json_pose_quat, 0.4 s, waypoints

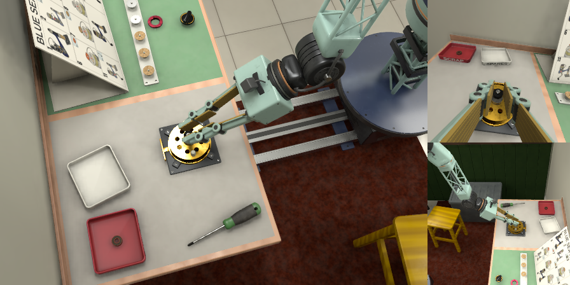R 956 283 86, 81 0 -58, 0 -100 0, 23. Camera 1052 715 1050, -13 -37 -92, -96 27 3
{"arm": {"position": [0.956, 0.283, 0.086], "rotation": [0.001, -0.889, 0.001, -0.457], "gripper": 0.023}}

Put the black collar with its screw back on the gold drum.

{"arm": {"position": [0.955, 0.282, 0.079], "gripper": 0.000}}
